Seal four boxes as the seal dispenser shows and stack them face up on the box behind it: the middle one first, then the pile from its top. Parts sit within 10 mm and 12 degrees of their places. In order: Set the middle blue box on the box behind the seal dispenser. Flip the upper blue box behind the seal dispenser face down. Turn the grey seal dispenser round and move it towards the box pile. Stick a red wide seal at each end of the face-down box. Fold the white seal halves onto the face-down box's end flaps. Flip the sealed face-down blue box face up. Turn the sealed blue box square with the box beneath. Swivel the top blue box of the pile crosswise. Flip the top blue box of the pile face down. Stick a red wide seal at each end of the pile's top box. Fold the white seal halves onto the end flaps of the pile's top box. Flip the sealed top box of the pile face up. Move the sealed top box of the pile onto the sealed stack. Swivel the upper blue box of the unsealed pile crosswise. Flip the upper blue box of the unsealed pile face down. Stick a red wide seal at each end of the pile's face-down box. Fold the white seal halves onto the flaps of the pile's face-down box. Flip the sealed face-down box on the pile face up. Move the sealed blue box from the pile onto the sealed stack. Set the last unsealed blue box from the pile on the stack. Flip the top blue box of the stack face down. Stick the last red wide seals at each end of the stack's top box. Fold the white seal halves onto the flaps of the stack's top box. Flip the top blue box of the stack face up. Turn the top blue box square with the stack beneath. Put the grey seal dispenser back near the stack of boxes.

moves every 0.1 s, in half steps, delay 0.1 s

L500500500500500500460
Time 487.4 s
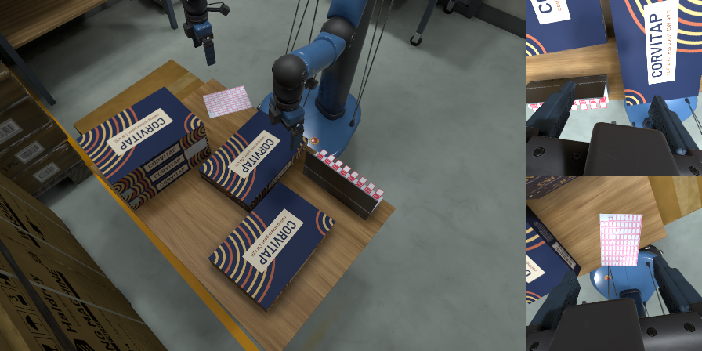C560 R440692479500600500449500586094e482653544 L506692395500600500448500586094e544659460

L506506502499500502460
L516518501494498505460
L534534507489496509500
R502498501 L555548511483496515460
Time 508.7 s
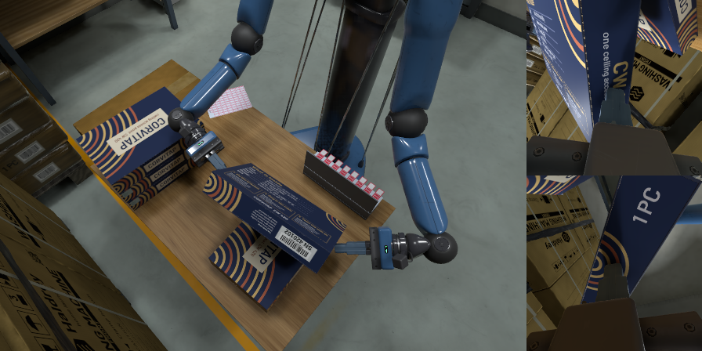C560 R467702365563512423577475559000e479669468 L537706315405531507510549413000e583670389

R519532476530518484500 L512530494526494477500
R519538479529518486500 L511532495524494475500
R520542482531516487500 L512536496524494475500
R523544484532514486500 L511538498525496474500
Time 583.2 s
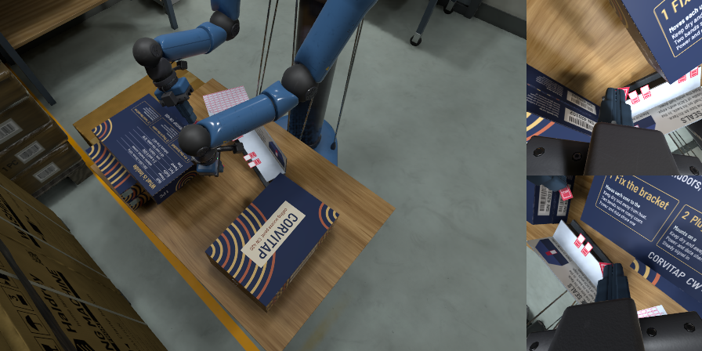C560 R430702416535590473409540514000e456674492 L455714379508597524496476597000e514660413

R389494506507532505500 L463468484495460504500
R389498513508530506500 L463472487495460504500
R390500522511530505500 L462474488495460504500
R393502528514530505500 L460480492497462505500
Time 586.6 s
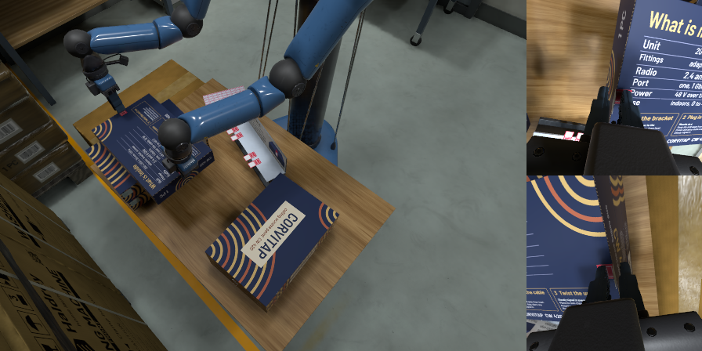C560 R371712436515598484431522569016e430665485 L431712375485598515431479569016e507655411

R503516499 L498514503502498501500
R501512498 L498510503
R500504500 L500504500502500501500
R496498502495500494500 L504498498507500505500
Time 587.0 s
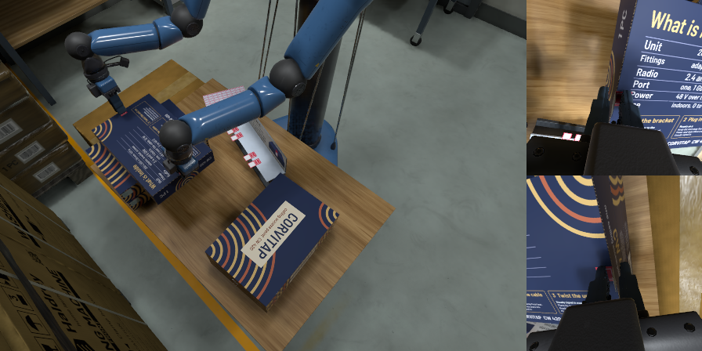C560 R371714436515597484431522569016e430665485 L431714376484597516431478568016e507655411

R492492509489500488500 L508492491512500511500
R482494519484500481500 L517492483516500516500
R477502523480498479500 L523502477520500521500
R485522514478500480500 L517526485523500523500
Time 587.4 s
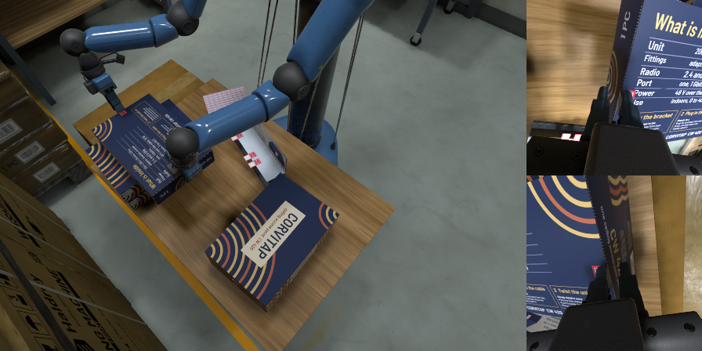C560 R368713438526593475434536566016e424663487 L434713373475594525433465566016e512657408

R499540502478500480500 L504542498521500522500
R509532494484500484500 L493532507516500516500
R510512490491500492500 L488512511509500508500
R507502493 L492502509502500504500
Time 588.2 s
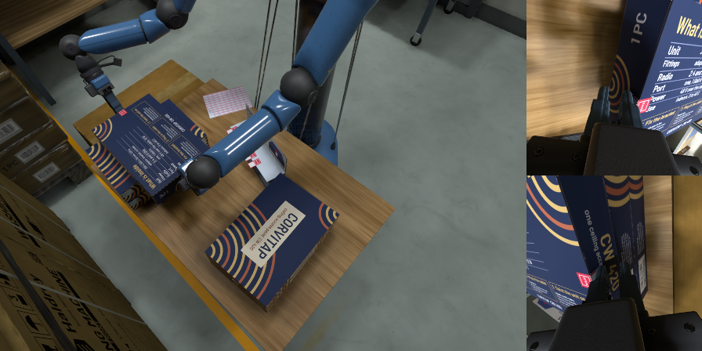C560 R367719439539584462440555559016e418660489 L435719372461584538440446559016e515657404

R495494507491500503500 L506496495491502516500
R501494503486500503500 L504496498487502523500
R501494503484498501500 L503494499485502529500
R498494503483498503500 L502494501484502530500
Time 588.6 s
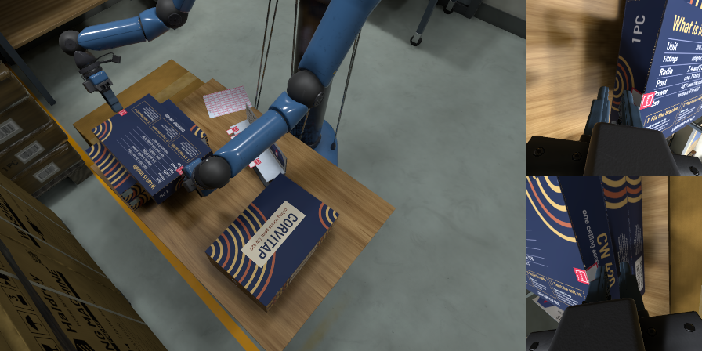C560 R366718440538581455439558554016e419661492 L436718371450581532449443564016e522663410

R499494502483500503500 L500494500484502530500
R499494502484500501500 L501494498483504527500
R499494502484498501500 L503494499483504527500
R499494502486498503500 L503494499487502525500
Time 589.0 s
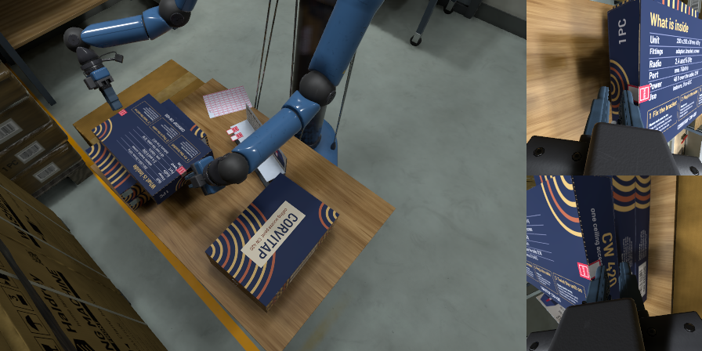C560 R366717441537576446438563546016e420662494 L436717371434571524463442572016e530668416

R499496502489500502500 L503496499490500522500
R499498502493500503500 L501498498494500513500
R500498500497500501500
R500500500
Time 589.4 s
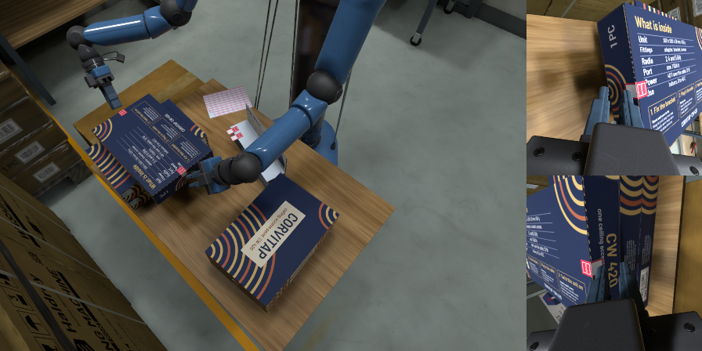C560 R365716441536572441436565541016e421663495 L437716371426564520471442576016e533670418

R500500500
R500500500500500500484 L501500503500500500484
R505508496 L497506508
R510518492 L492516512
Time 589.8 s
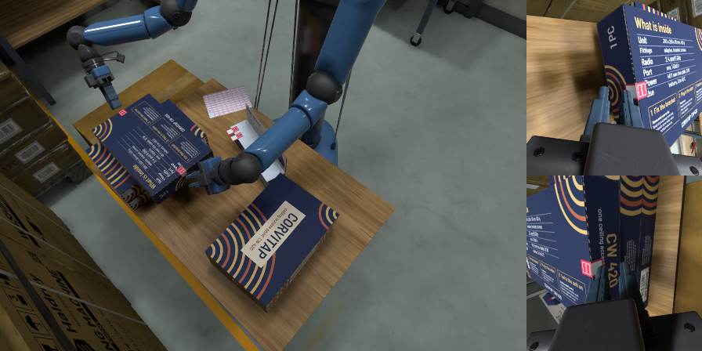C560 R365717441536572441437566541016e421663495 L437717371426564520471442576015e533670419

R516526487 L484526516500502500500
R518528481 L480528518
R520520482 L482520519
R517508485 L486508517
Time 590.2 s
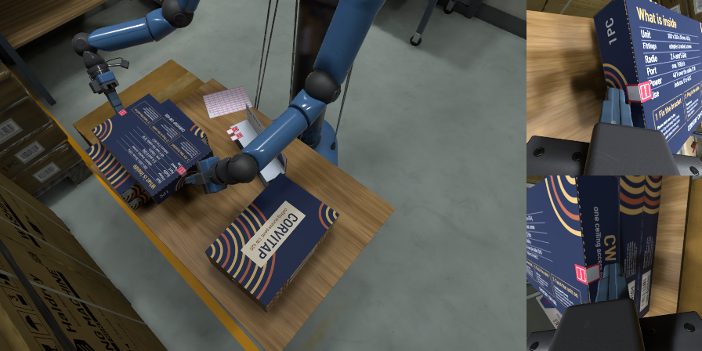C560 R369722438536572441437566541000e423664494 L433722374426564521472442577000e531669419

R512500489 L489500512
R510496490 L492496512
R510488490 L492488512
R510480492 L490478510
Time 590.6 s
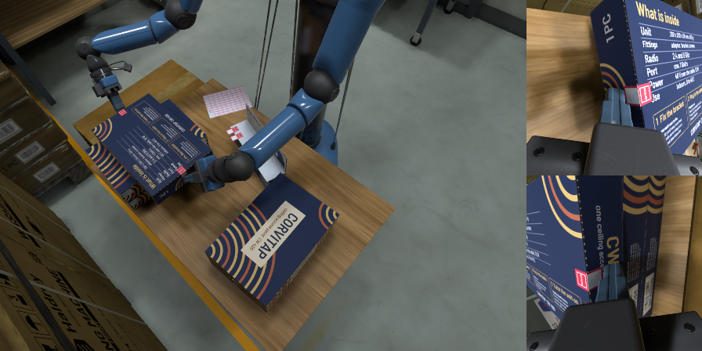C560 R370722436535573441436565542000e425665494 L432722376426564520471443577000e531670420

R512478494 L492476509
R512482494 L493478510
R510488492
hold
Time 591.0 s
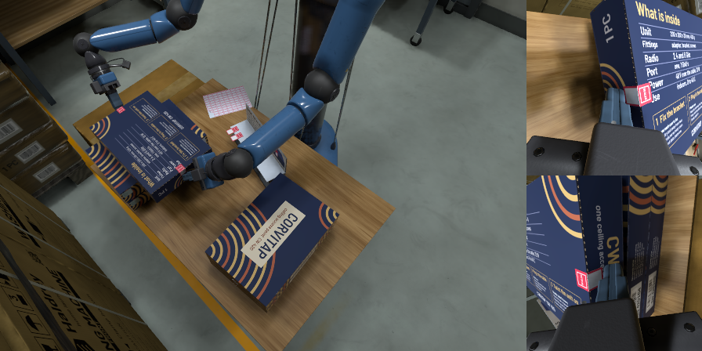C560 R370718436535573441436564542000e425665494 L432719376426565520471443577000e531670420

R510498492
hold
hold
R518492488497498491500 L499488504507504500500
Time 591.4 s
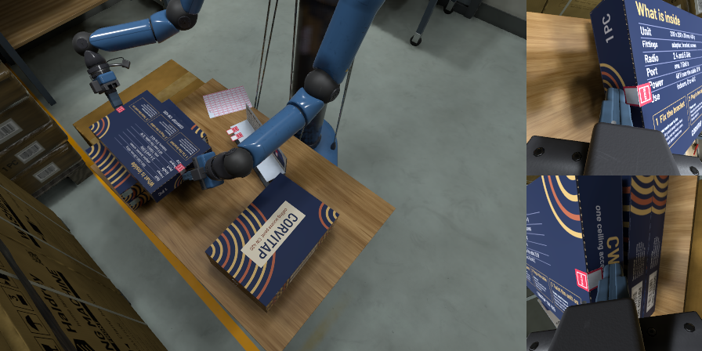C560 R370718436535573441436564542000e425665494 L432719375426565520471443577000e531670420

R529486483496498481500 L507482497513506499500
R538480477494498469500 L512476489519506496500
R544474472494498462500 L519472484525508493500
R546470469494498459500 L522470481527508492500
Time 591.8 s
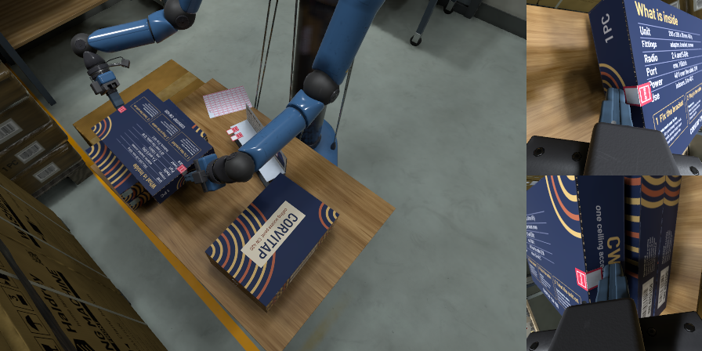C560 R375715433548564441450576541000e422663492 L436715372431565530470436570000e529667414

R548470470494500459500 L525470481527508492500
R545470473496500461500 L526468484527508492500
R544472475496502461500 L527468485528506490500
R543472473496504461500 L526470487528504490500
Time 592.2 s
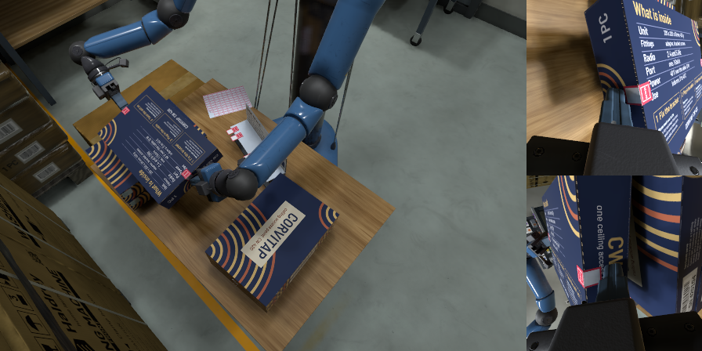C560 R383710429562549439471587540000e419660490 L442710367437564544468426559000e526662404

R541474475497504459500 L528472488528502490500
R540474477498504460500 L526474491528502490500
R538474477498506460500 L526476494528500490500
R535474478498506460500 L524476497530498489500
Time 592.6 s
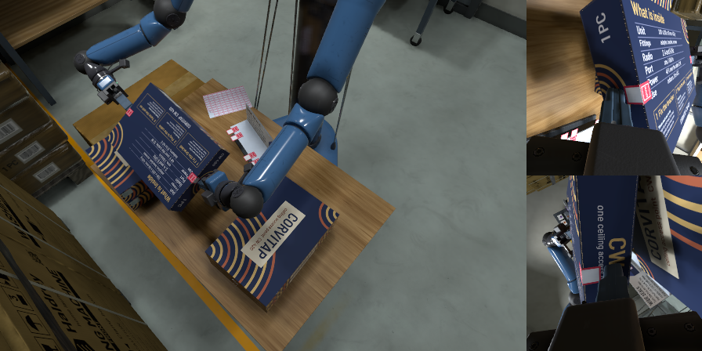C560 R390705425571529436499592540000e418659488 L449705363443558557461419544000e525656395

R532474481500506461500 L522478503530498489500
R529474483502508462500 L519476508531498490500
R526476487503508463500 L516476511531496490500
R521476490506508463500 L516478516531494490500
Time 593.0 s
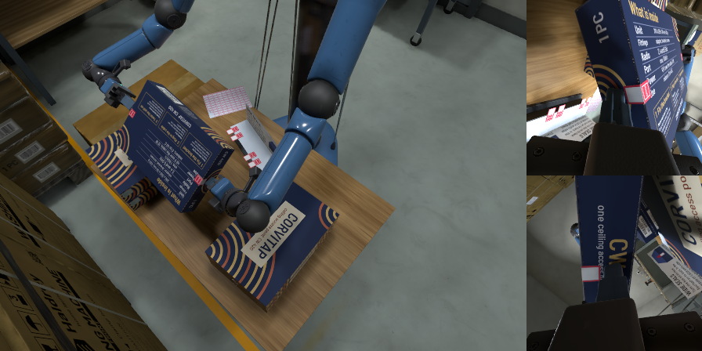C560 R395699422573507432530586541000e420660488 L455701362446548569451415521000e525651389

R519478494506510463500 L514478519532492488500
R513480499509510462500 L509478523532492488500
R508480503511510464500 L506478526534492489500
R505482506512512465500 L502480528535490488500
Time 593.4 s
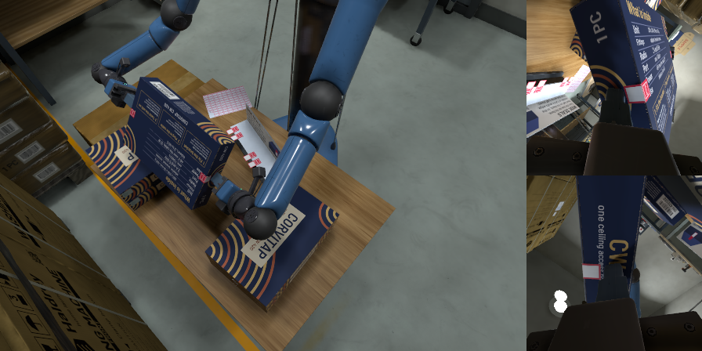C560 R397696422568495427552573543000e424663491 L458697364446538575443418501000e526651388

R503484507514512466500 L498482528535490488500
R502486508515512467500 L495482525535490488500
R500488510517512468500 L490482525533488487500
R501490513519512469500 L489484524535488485500
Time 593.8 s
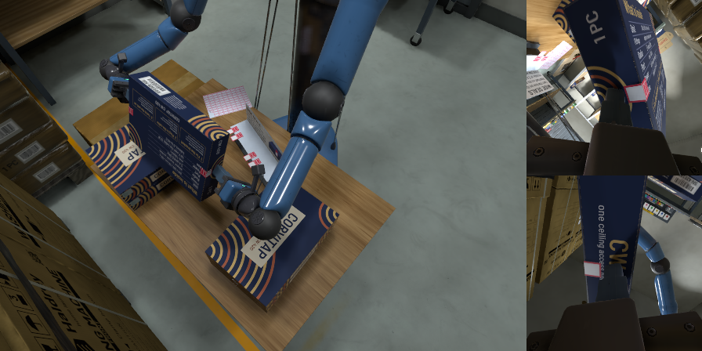C560 R396694425559488420572553545000e431668495 L459694368442524578436427476000e527653390

R500490514519512469500 L487484523535488485500
R500492514520514470500 L482486519535488485500
R500494514520514470500 L479488517533488484500
R501494516519512472500 L477488516533488484500
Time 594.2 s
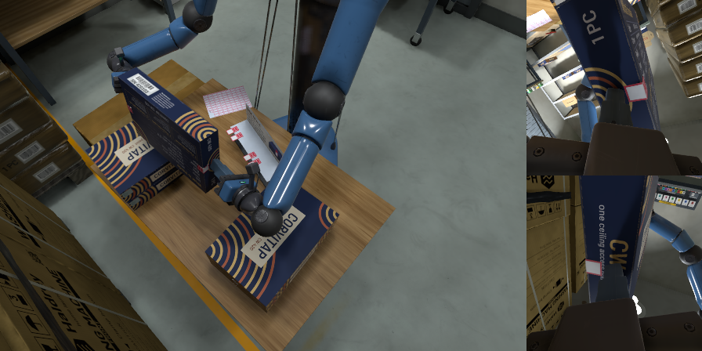C560 R394693429546490412587524543000e440672500 L456691371436511576431447450000e528655392

R501496516521512473500 L474490513531488483500
R503498517522514471500 L470492511530488482500
R506500516522514471500 L470494508530488482500
R508500517521514473500 L468496507528488480500
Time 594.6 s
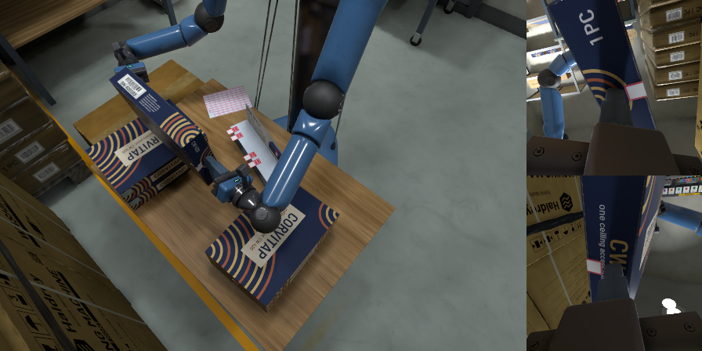C560 R393693433537496407593502537000e449674503 L451690372431504572431467436000e528657395

R508500517519514472500 L468498505528486478500
R508502517519514472500 L466502503526486477500
R508502517519514472500 L464504502523486477500
R508504517519514472500 L462506503523486474500
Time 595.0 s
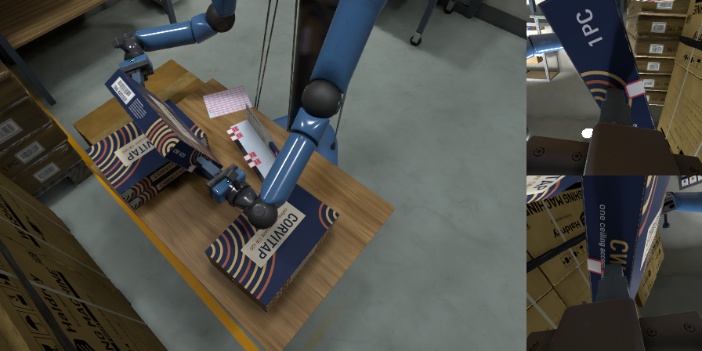C560 R393694438526506404594477524000e457676506 L445691371424503565435492425000e527658397

R509506516519514472500 L462508503519486472500
R509506516519514472500 L463512504517486473500
R510508514519514472500 L463514504517488473500
R511510512519514472500 L465516505513488470500
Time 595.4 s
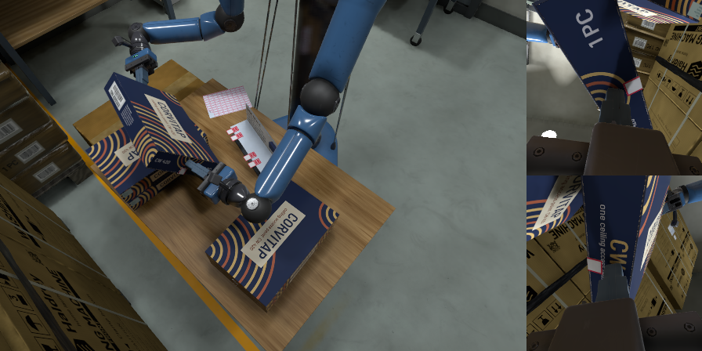C560 R394696443517517403589455508000e464676507 L438694370419512558444516418000e526659399

R509512511519516472500 L467518506512488469500
R509516511519516472500 L467520509510490468500
R509518511518516471500 L469522510508490467500
R508518510518514471500 L470524511505490467500
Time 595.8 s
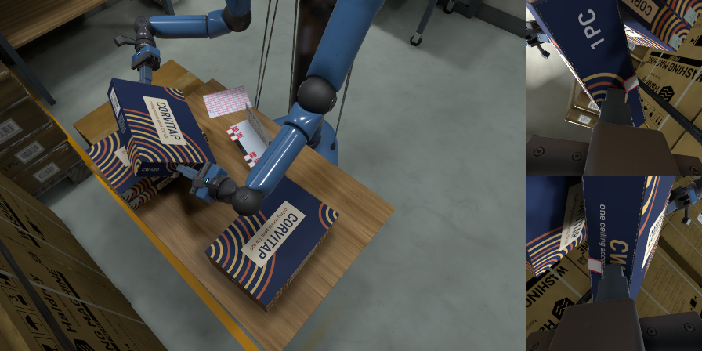C560 R395700447510529405577437489000e470676507 L432698369419527552458535416000e524660402

R508522510519514472500 L473526515504492466500
R509526508521514473500 L474528516504494466500
R510528510521514473500 L477530516502494465500
R510530510521514473500 L480532518499494466500
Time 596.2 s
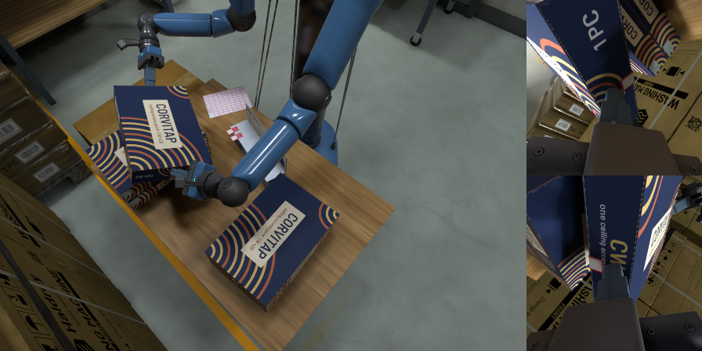C560 R396706451506543410560426469000e472676507 L427705370425547546476545414000e520658403

R513532509521514473500 L482532519499496466500
R514534507521512473500 L485532521498498467500
R514532507520512475500 L487532523497498469500
R512530504512508482500 L491530520499500477500
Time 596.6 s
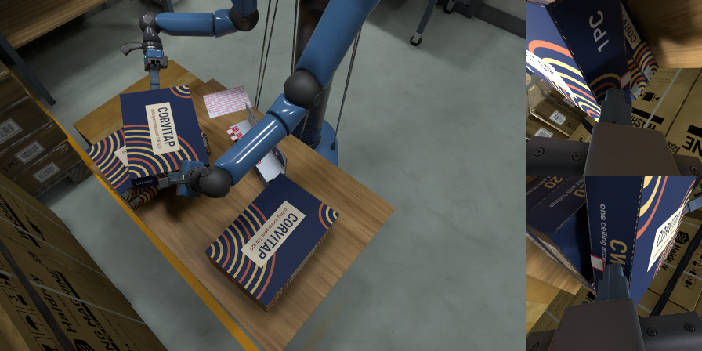C560 R398713454507556418541423451000e474676507 L424713372438567542492547412000e514656403

R508526498505502489500 L493524517501502488500
R505516496501500496500 L496518512
R504506498 L497508508
R501502506 L501500498
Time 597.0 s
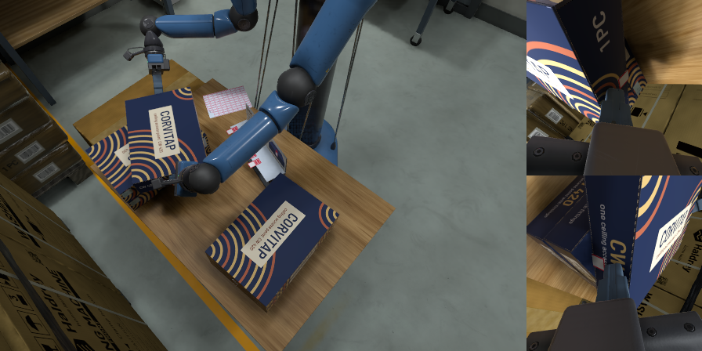C560 R398718456508560421534424445000e474676507 L423718372444572540496546411000e511653402

R499498516 L505494489
R496494519 L507490483500500500500
R495490518 L504490483
R496492509 L502494489
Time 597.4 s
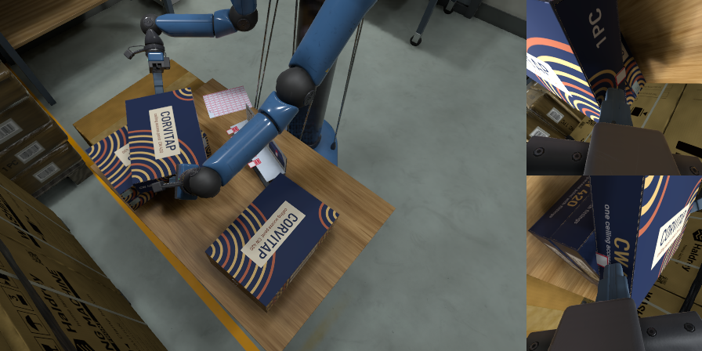C560 R398717459508560420534423446000e473676507 L424717369444572541496547412000e511651400

L502496497
hold
hold
R491488499499494504500 L502490497493504500500
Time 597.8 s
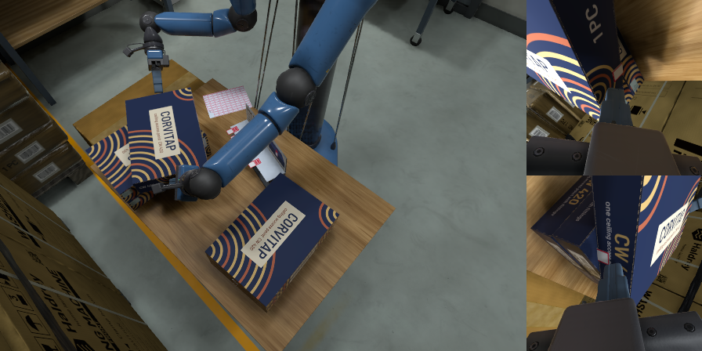C560 R398717460508560420534423446000e472676507 L424716369444572541496547412000e511651399

R477476494500486510500 L503476495486510500500
R460460484500474514500 L503462499473520501500
R447452475498464520500 L503454507460528502500
R444454461499458523500 L503460524454532503500
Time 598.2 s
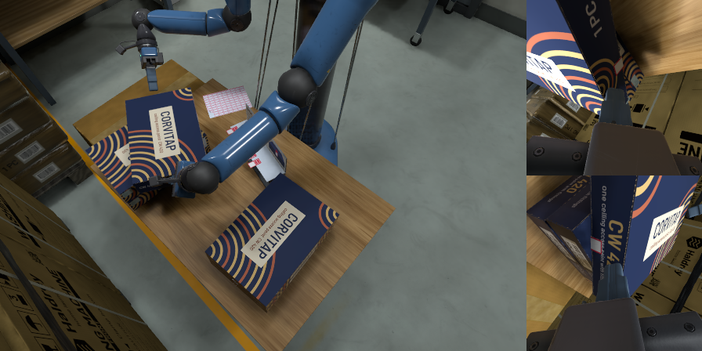C560 R391711457515560422548427452000e460676507 L425710368448578535485532406000e513656404

R448460449499456526500 L502470543453534502500
R455472438499456526500 L506482558453536502500
R461484430500456524500 L510490570453536502500
R468492422500456524500 L514496578453536502500
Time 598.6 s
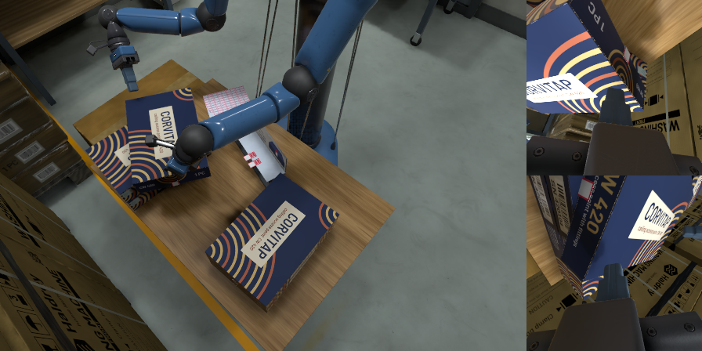C560 R380704445528564429574438474000e439672501 L426705379454587518460497408000e518664418

R475500420499456523500 L520498584453536502500
R482506417500456522500 L526500589454538500500
R486508418500456522500 L534502591454538500500
R492510419500456522500 L541504592457540499500
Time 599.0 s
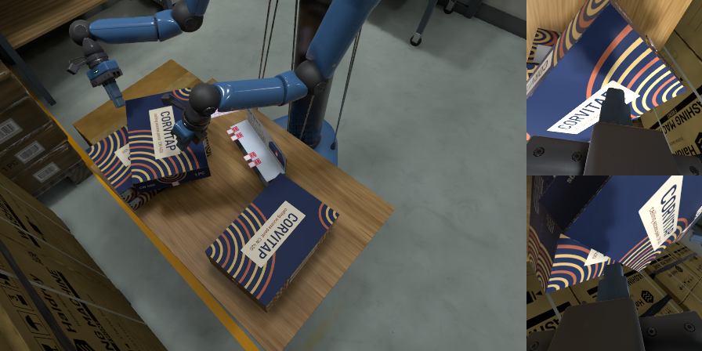C560 R375704424541570442588454507000e424663489 L432704400455589495435464434000e530672433

R500512422500456522500 L545506589458540498500
R503510425500458522500 L548510586460538499500
R503508432499460519500 L546512578463536497500
R502504451500470514500 L535510558472528498500
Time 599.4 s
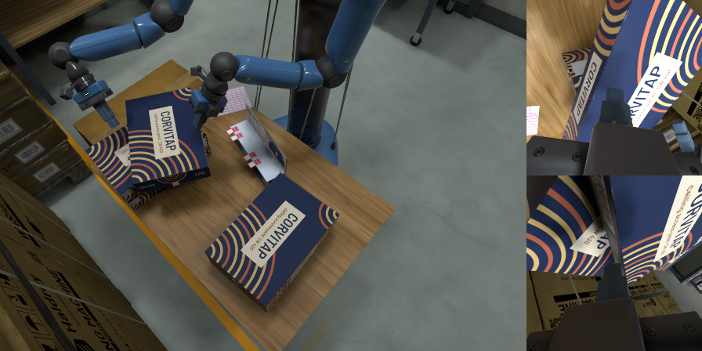C560 R375707410547576455588466533000e415652475 L441706417453587482421450465000e546676442

R502502470500482510500 L523508538482518498500
R500502486499492504500 L511504520493510500500
R499500497
hold
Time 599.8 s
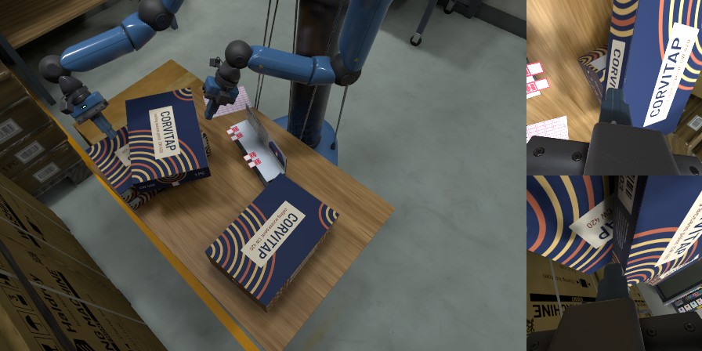C560 R375707404547579461585471544000e413648471 L445707424452585478417448481000e551676444

hold
hold
hold
R504510501 L497512498499500497500
R511524502 L492526497
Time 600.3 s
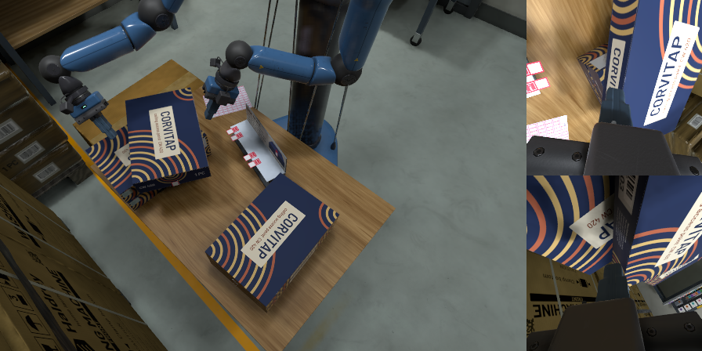C560 R375707404547579460585471544000e413649471 L445708424452585479417448481000e551676443

R515540503 L486540495
R518550505 L482548495
R523546506 L480544494
R523532506 L480532494
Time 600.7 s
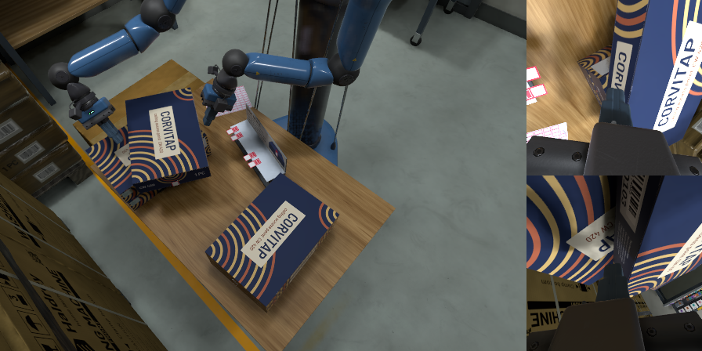C560 R380718405547579461585471544000e416651472 L441718423453585478416449481000e548676443

R520514506 L482516495
R518502505 L483502496
R512494504 L487492498
R512490504501498498500 L487488498
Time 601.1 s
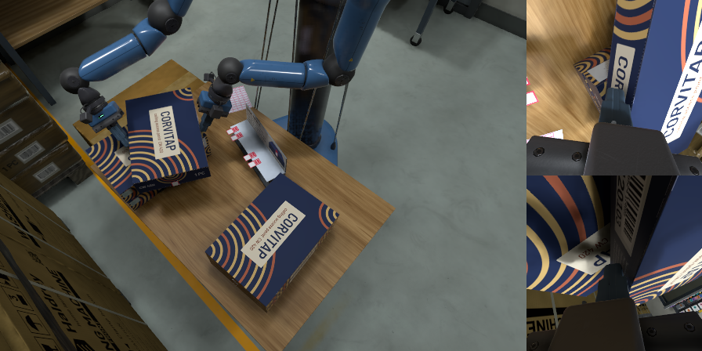C560 R382719405546579460586472543000e419654473 L439720422454586478416450481000e545676443

R511486502 L489482498
R512486504 L489478498
R512490504 L491480499
hold
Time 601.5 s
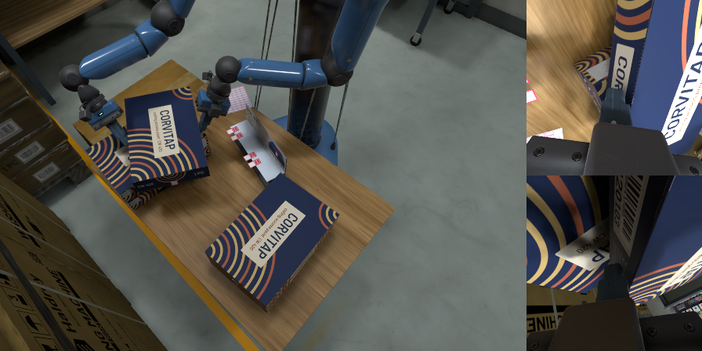C560 R382717405545580460586473543000e420655474 L439718422455587479415451481000e545676443

hold
hold
R522496493502502494500 L502488480498504503500
R535494481501504491500 L520484458498508503500
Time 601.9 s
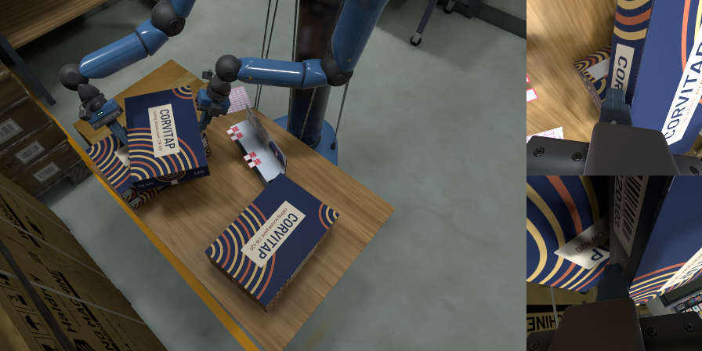C560 R383717405545579460586472542000e421656474 L440718420455587479415451482000e545676443

R552490467504508488500 L537480433499514502500
R561488457503510485500 L548478416499520502500
R568488454503512485500 L554478408499522502500
R569488453501512484500 L554478408499522502500
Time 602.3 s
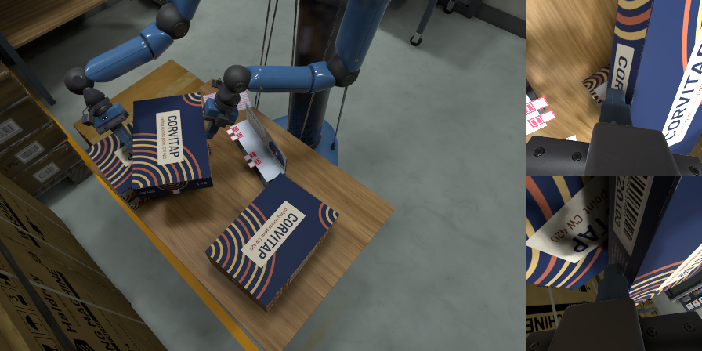C560 R391715397547577457587466536000e426658472 L450716407454588485412453491000e551676442

R572486452500512483500 L554478408499522502500
R573488453500512483500 L554478408499520502500
R575488452500512483500 L552478410499520502500
R577488451499512484500 L554480411498522503500
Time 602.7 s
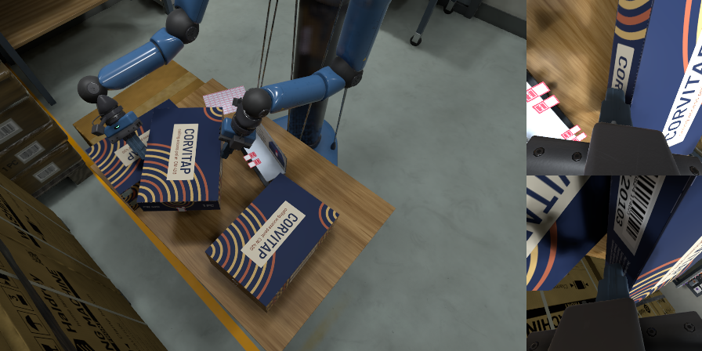C560 R404713387549573452587458526000e432661471 L463713387455589493411455505000e550676440

R582490452499512484500 L555482409499522504500
R583492453497512483500 L557484410499522504500
R586494452497512483500 L558486412498524503500
R588496454497512483500 L557490413499524502500
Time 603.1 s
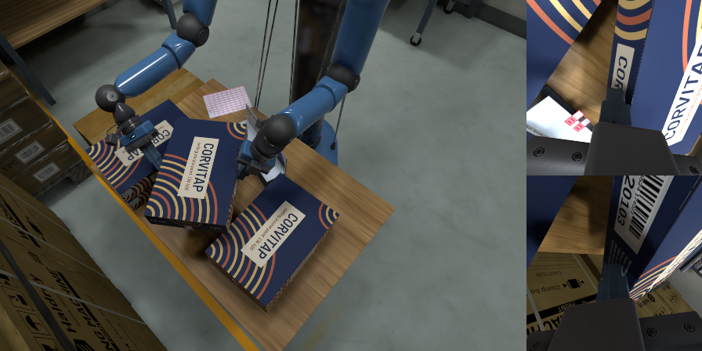C560 R421711375550567446585449516000e440664471 L479710364454589502413455521000e547675430

R589498455496512485500 L559494414501524503500
R592500454494512484500 L561498415499524504500
R597504455494514484500 L562502417499524504500
R600506457493514485500 L563506419499524504500
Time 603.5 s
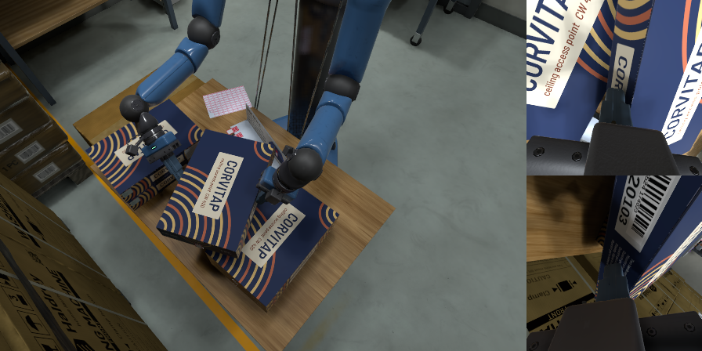C560 R439713366550561438581441508000e448667472 L494711345455589510419454536000e545671414

R604508458492514487500 L566510422501524503500
R606510459492514487500 L567512424501526503500
R609510458492514487500 L570512427501526503500
R609512461492514487500 L569514431501524503500
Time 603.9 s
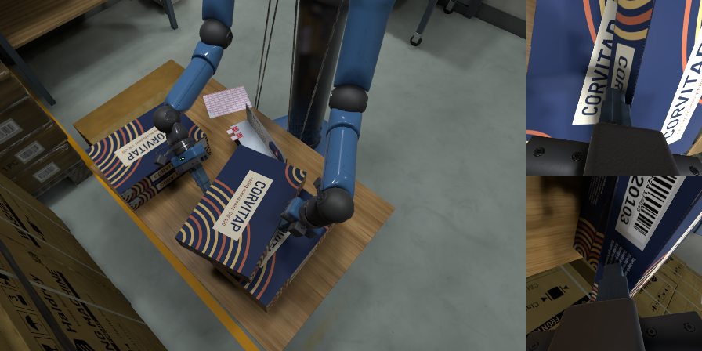C560 R457716358547555431577436502000e457669473 L508714329456588517426454549000e548662396

R598512468492512487500 L560514442501522503500
R579514474492508490500 L547514457501518503500
R547512484495504494500 L525514478500510500500
R522508493 L505514496500504500500
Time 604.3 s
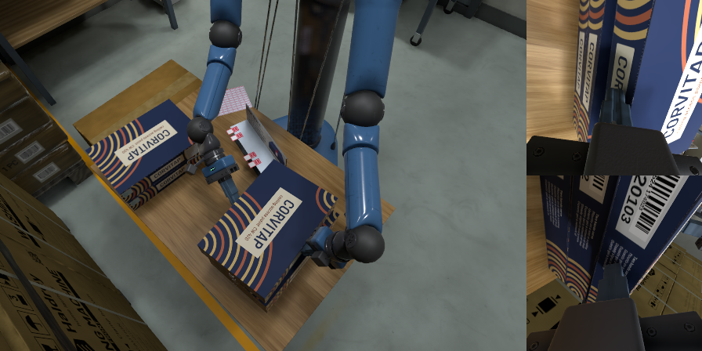C560 R475721352544548424572431498000e462669473 L521719316459588523433454559000e551652382

R503504502 L499506502
R495502507 L504498498
R490492510500500500500 L510486492
R486474510 L515472489
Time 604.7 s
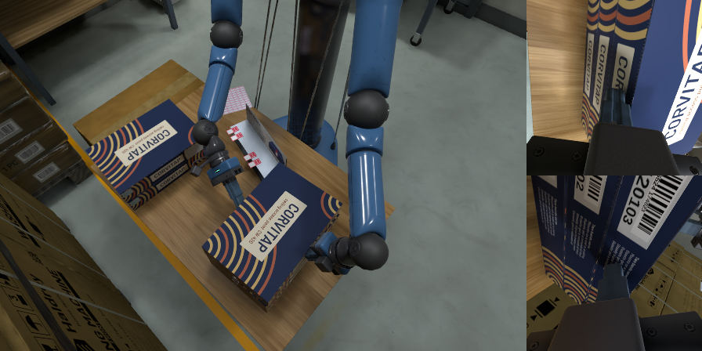C560 R474721353545547424572431499000e462670474 L522719316459588523434454559000e551650380

R489468509 L511466491
R494468505 L505468496
R498480503 L501480498
R500492500
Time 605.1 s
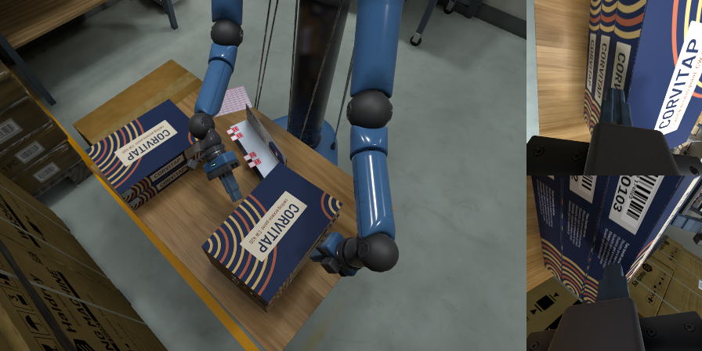C560 R472714355544547424572431499000e462671476 L524712314459588523434454559000e552649379

hold
hold
R485502507 L486492500499502502500
R467502516503500499500 L468484497499504502500
